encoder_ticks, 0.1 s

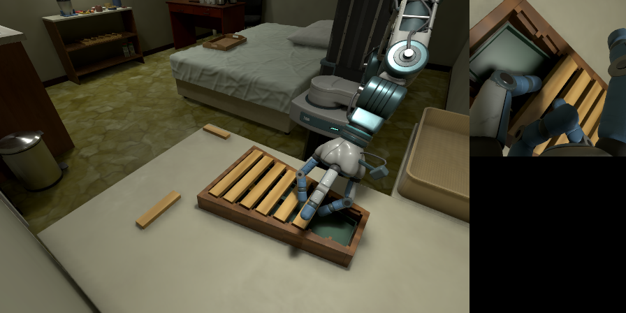R joints -88 74 24 111 15 15 89, 568 199 62, 53 -13 -84, 7 -98 19, 29, tips 0 -25 158, 107 0 151, 0 23 158, 23 0 98. Torso joints 498. Base. Camera 973 308 507, -59 -51 -63, -64 76 -1
1051,2894,2322,3305,2216,2213,3057,29,0,-25,158,107,0,151,0,23,158,23,0,98,498,0,0,2048

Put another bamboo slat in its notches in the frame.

1050,2894,2313,3306,2220,2222,3059,30,0,-24,158,106,0,151,0,24,158,23,0,98,498,0,0,2048
